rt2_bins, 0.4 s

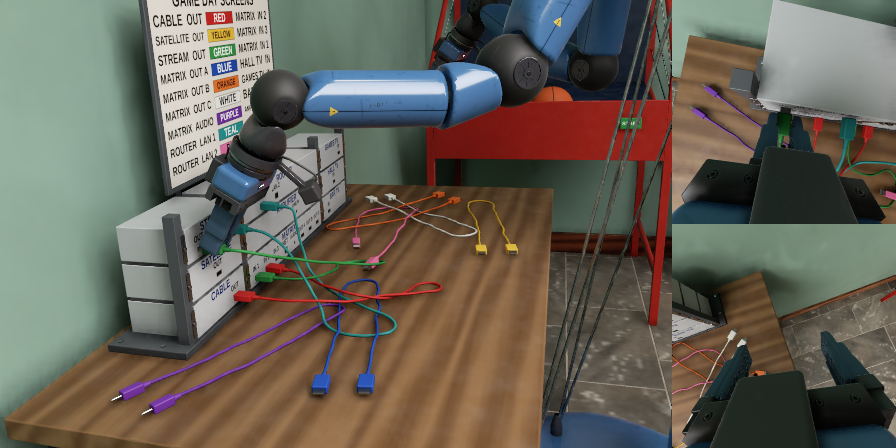R 482 -419 253, 57 -10 -82, -17 -99 0, 94. L 619 492 152, 51 0 -86, 0 -100 0, 19. Base. Camera 168 1279 446, 31 -90 -30, -95 -31 -6

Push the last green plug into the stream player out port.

0 128 128 128 128 128 128 0 134 128 128 128 128 128 255 128 128 128
